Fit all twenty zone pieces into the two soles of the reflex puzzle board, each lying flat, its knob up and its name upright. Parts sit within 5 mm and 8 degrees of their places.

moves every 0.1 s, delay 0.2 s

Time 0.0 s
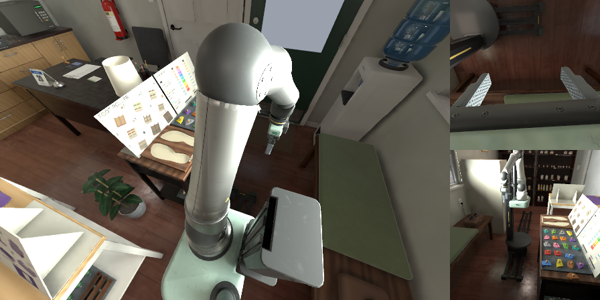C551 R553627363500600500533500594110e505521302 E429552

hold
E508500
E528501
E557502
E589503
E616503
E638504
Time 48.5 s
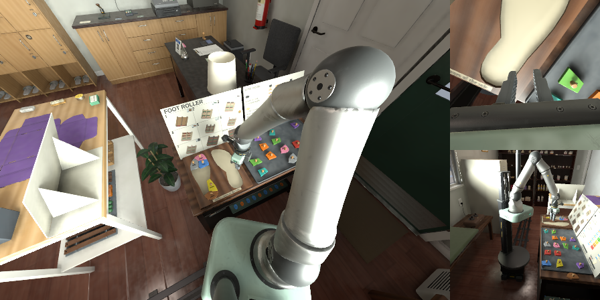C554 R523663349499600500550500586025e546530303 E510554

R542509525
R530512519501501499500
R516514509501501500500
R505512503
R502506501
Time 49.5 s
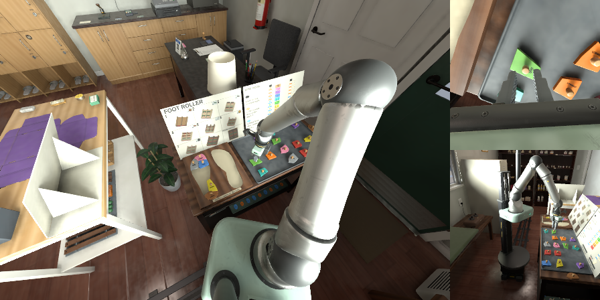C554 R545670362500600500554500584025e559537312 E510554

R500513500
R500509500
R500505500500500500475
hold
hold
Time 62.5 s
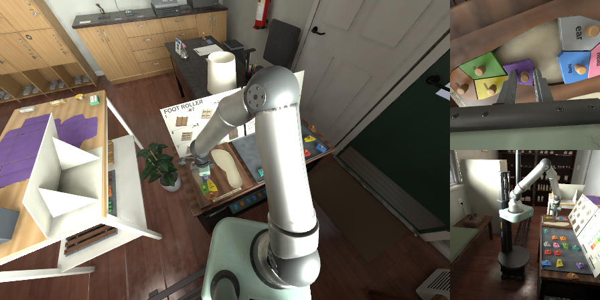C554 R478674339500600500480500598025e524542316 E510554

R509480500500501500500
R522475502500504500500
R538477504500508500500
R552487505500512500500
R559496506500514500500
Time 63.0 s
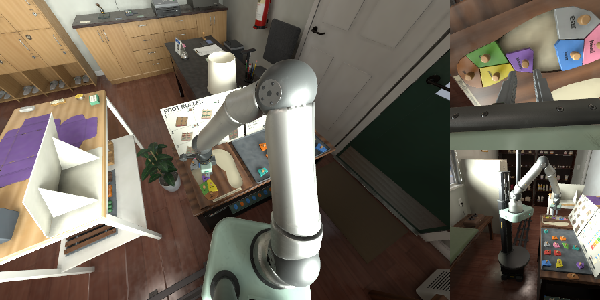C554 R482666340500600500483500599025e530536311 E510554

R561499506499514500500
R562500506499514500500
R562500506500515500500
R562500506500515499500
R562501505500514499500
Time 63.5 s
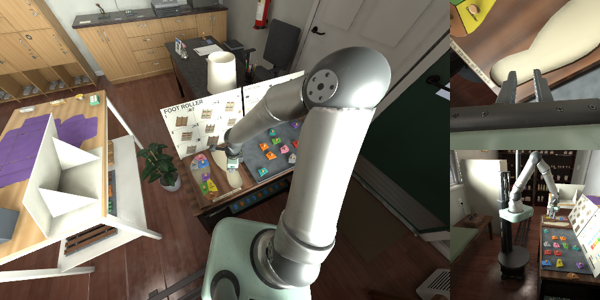C554 R514663343500600500508500600025e547530303 E510554

R558504505500513500500
R552509505500511500500
R538513504500507499500
R521514502
R508511501
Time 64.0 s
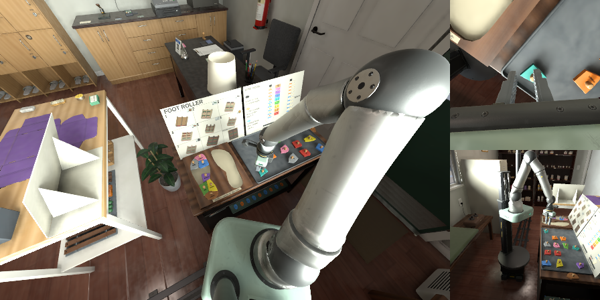C554 R547665345499600500534500594025e561529300 E510554

R502506500
hold
hold
hold
R500507500
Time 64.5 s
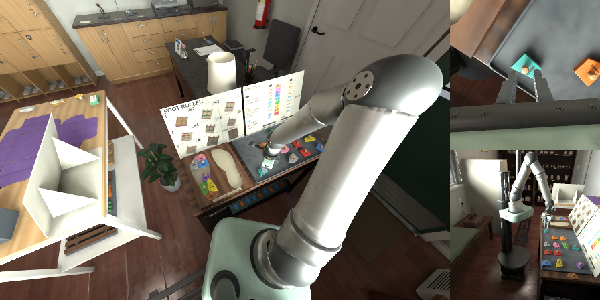C554 R552670346500600500536500593025e563532303 E510554

R500514500
R500515501
R500512500
R500509500
R500506500500501500475
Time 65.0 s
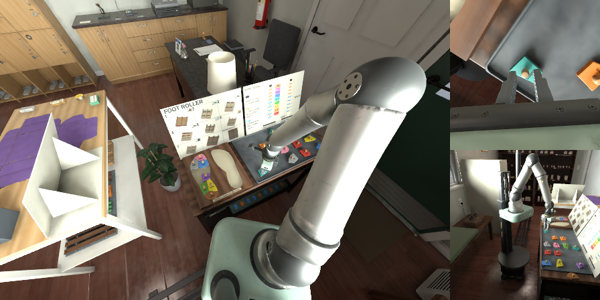C554 R552674346500600500536500593025e563535307 E510554

hold
hold
hold
R500499500
R500492500
R499484500
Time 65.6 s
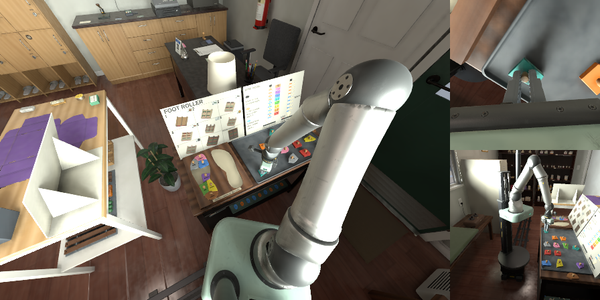C554 R552677346500600500537500593011e563536309 E510554

R493472499501502500500
R483465498500507500500
R465472495500519500500
R448486494500529501500
R440495493499534501500
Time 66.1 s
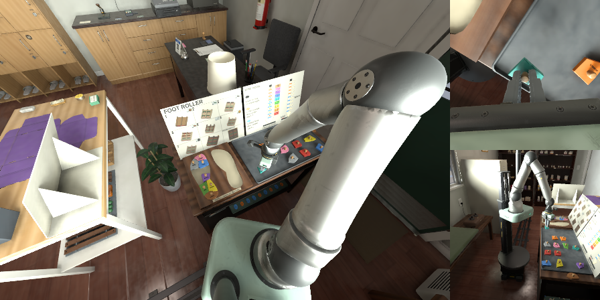C554 R549665346500600501541499591011e560529300 E510554

R440498492499536500500
R439500492500536500500
R439500492500536500500
R440500492500536501500
R439501492500536501500
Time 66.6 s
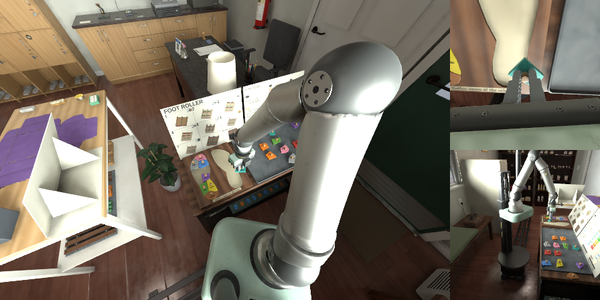C554 R517662342501600500587499549011e539527298 E510554

R439501492500536500500
R441500493500535500500
R445501493501529501500e469509498
R453503494501521501500
R468507496500512501500
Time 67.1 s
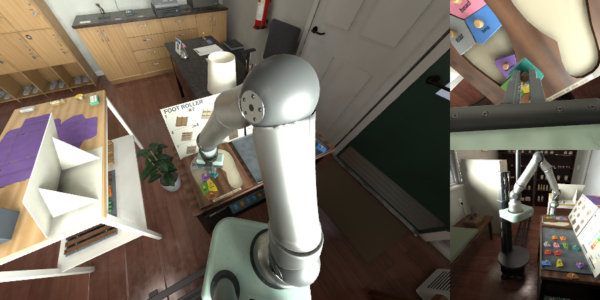C554 R484662338501600500598499482011e518530297 E510554

R483508497
R493505499500501500500
hold
hold
hold
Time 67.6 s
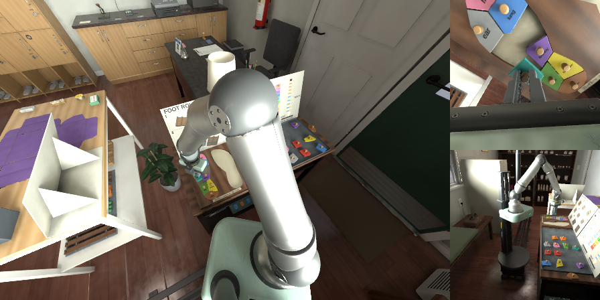C554 R468665336500600500592500462011e508534298 E510554

hold
R500506501
R500513501500500501500
R499515501
R500514500
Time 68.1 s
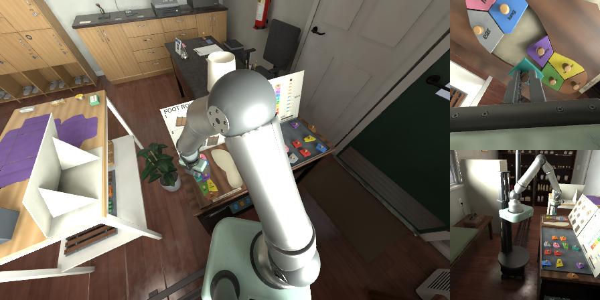C554 R468666336500600500592500462011e508535298 E510554

R500512500
R501510499
R502507497
R502506495
R502504497
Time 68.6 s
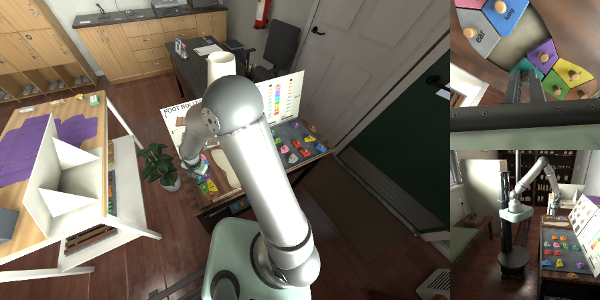C554 R468673336499600500592501462011e505538302 E510554

hold
hold
hold
R500500500499499500514
hold
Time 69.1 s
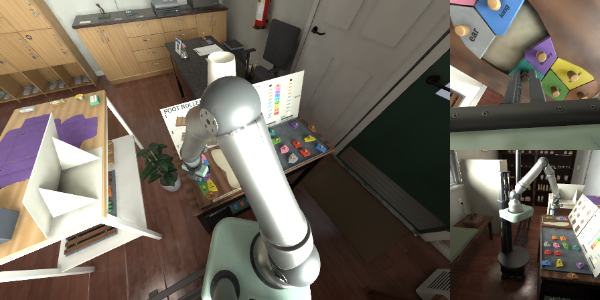C554 R469674335499600500592501462011e504539302 E510554

R500500500500500500500
hold
R500499500
R500492500
R502483501500501500500
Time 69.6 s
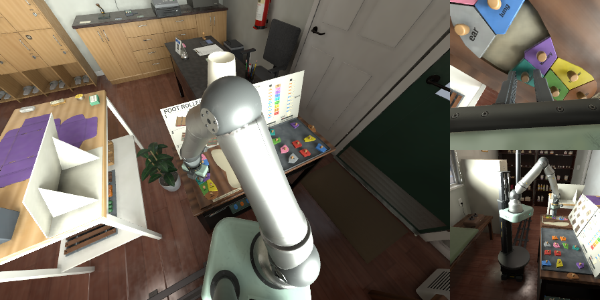C554 R469674335499600500593500463025e504539303 E510554

R514476508500503500500
R528475517500506500500
R541482525500511500500
R550492530500516500500
R555498532500518500500
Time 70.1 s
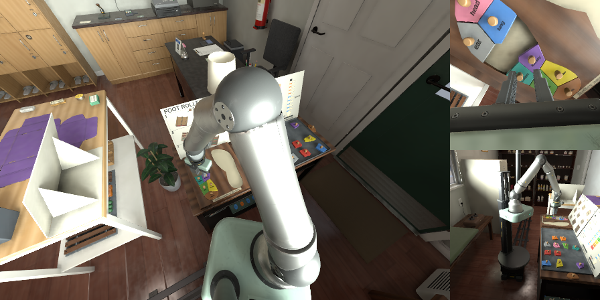C554 R475665338499600500591501458025e512533299 E510554

R556500532500518499500
R555500533500518499500
R554500533500518500500
R555500533500518500500
R556500532500518499500
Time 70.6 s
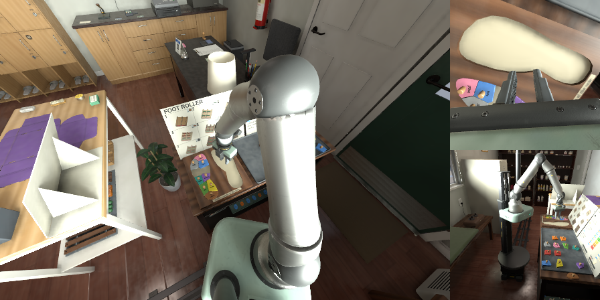C554 R505663355500600500572500431025e525532304 E510554

R555500532500518500500
R555500533501518500500
R555501533501518499500
R553502532500517499500
R549506530500514500500
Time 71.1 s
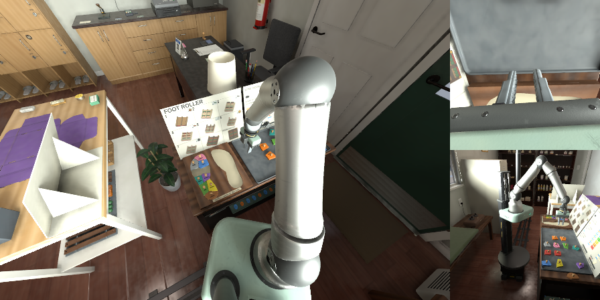C554 R536663374499600500544500410025e536537313 E510554

R542510525500510500500
R527514516501506500500
R513515507
R504509502
hold
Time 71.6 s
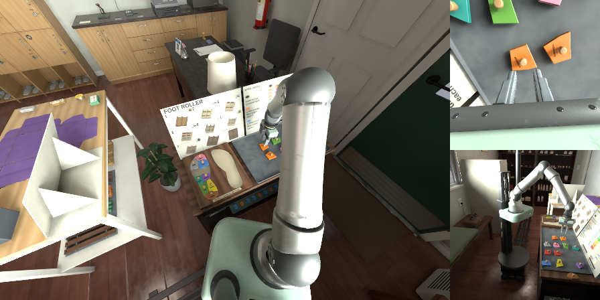C554 R560667388500600500522500402025e546546323 E510554

hold
hold
R499508500
R499515501
R500516501
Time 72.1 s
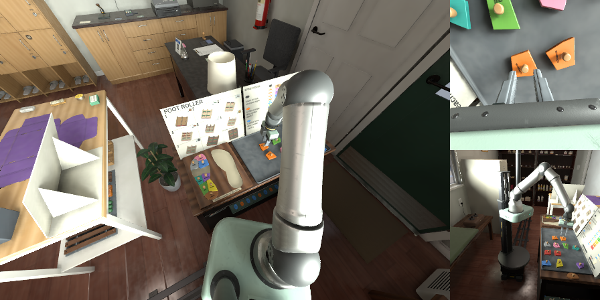C554 R561670388500600501522501402025e546548325 E510554

R500512500
R500509500
R500505500500500500475
hold
R500501500
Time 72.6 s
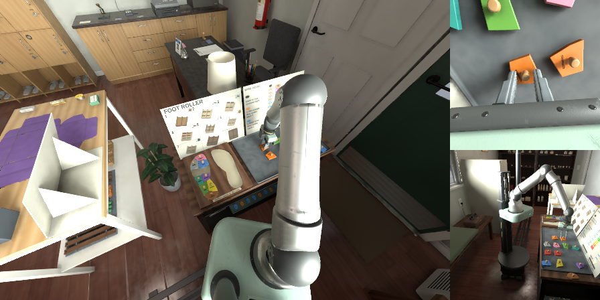C554 R561677388500600500522500402020e547551328 E510554

hold
R500500500
R500493500
R499484499
R495472497500496500500
R488466494499490500500
R477472489499479500500
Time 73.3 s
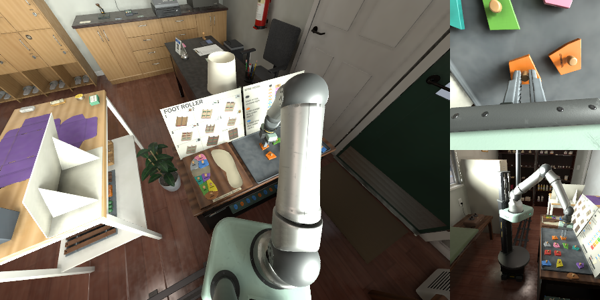C554 R560674388500600501522501402011e546550327 E510554

R468485485500467499500
R465493484500462500500
R465497484500461500500
R465499484500460500500e500493491
R464500483499461500500
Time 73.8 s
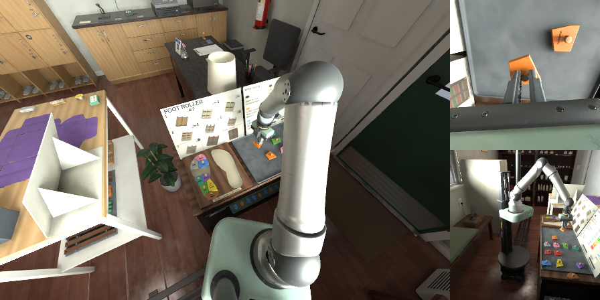C554 R547662382500600500564500423011e543540317 E510554

R466500483499461500500
R465500483500461500500
R465500484500461500500
R465500484500461500500
R466500484500461501500
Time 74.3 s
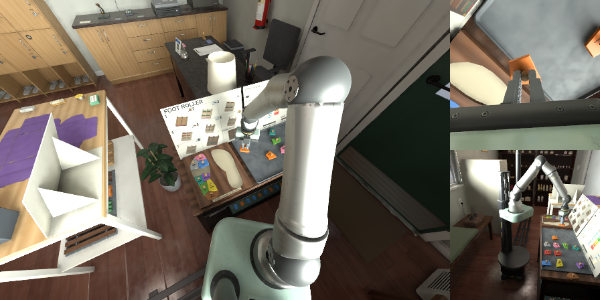C554 R528661373500600500599500489011e542536313 E510554

R465500484500461501500
R465501483500461500500
R465500483500461500500
R466500484500461500500
R466500484500461500500
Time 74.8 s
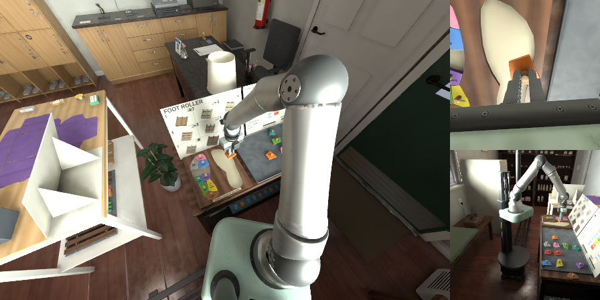C554 R508661364500600500580500561011e539535312 E510554

R465500483500461500500
R465501483500462500500
R464503483500466500500
R465504483500473500500
R473505487500485500500
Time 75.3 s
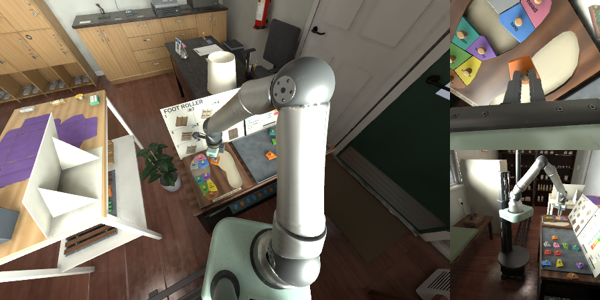C554 R489662355500600500516500599011e535537313 E510554

R484507493500495500500
R494505498
hold
hold
hold
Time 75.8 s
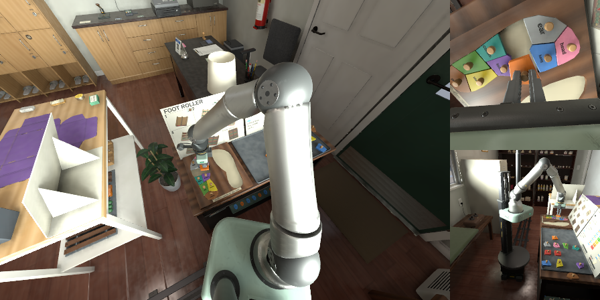C554 R477664349500600500489500599011e529540315 E510554

hold
R501507500
R501514500499499499500
R501515500
R501513500
R501512500
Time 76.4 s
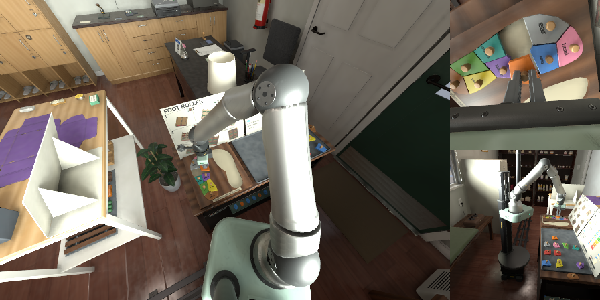C554 R477667349501600500489501599011e528542317 E510554

R500510500
R501507500500499500500
R502506501
R501504501
hold
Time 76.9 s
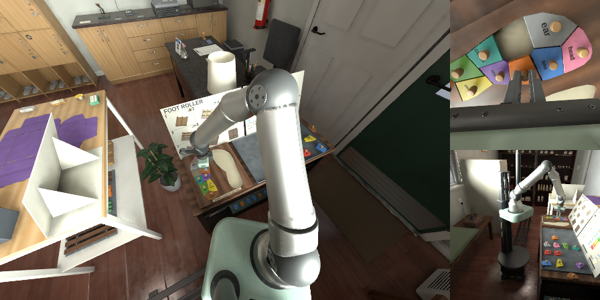C554 R477673349501600499488501599011e526545320 E510554

R500501500
hold
R500501500500500500514
hold
hold
hold
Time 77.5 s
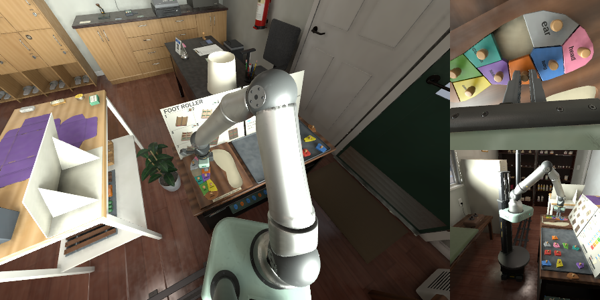C554 R478674349501600499488501599025e526545321 E510554

R500498500
R500492500
R503484501
R515477503500502500500
R529474506500506500500
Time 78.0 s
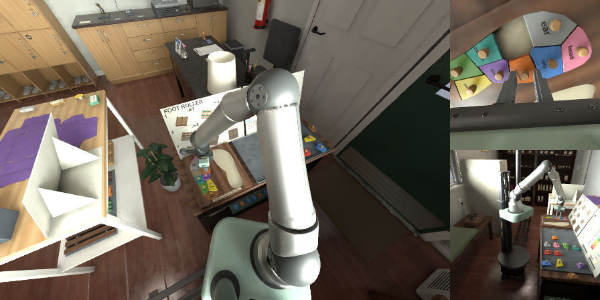C554 R478672349501600499488501599025e527545320 E510554

R545481510500512500500
R556492512500518500500
R560498512500521500500e531492492
R561500512500522500500e530494493
R562500513500523500500
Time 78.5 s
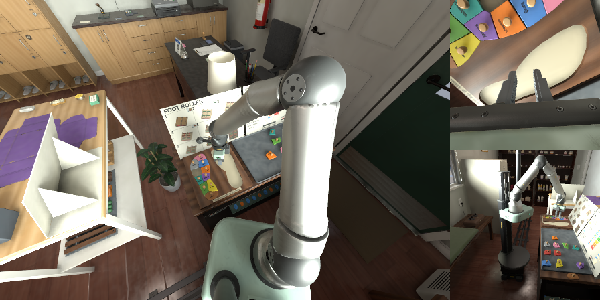C554 R500663354501600500510500599025e539536312 E510554

R561500513500523500500
R561500513500523500500
R561500513500523500500
R561500513500522500500
R561500513500522500500
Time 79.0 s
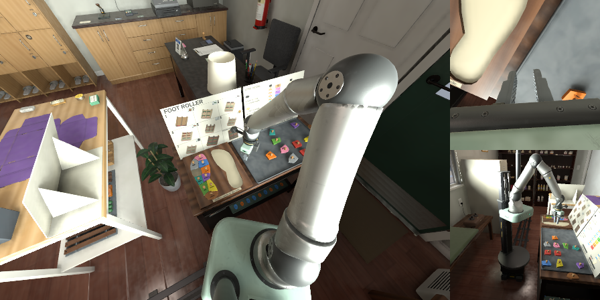C554 R534663361500600500552500586025e554534308 E510554

R561500513500523499500
R561500513500523499500
R561500513500522500500
R561500512500522500500
R561500513501523499500
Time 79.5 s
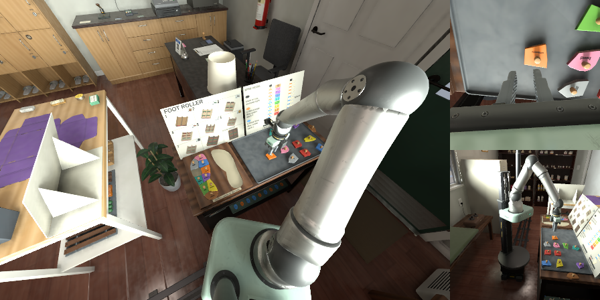C554 R568663368500600499583500556025e567536308 E510554

R561500513501523499500
R560501513500522500500
R559502512500521500500
R555506511500516500500
R547511510500510499500
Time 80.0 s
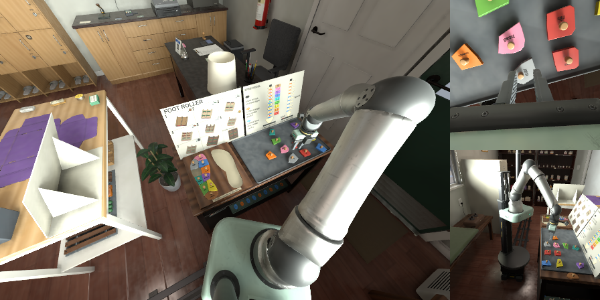C554 R602663375500600500599501515025e580543310 E510554

R529514507
R513514503501501500500
R505509500
R501503500
hold
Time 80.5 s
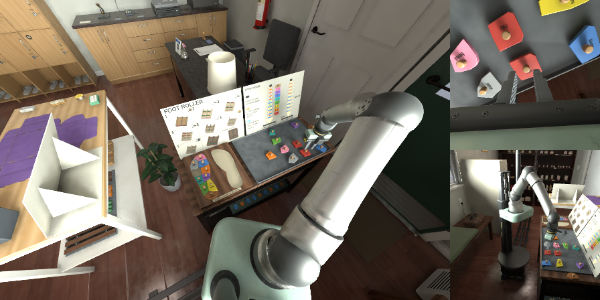C554 R620669378499600500600501502025e589554314 E510554

hold
R500508500
R500515500
R500516500
R500512500500500499500
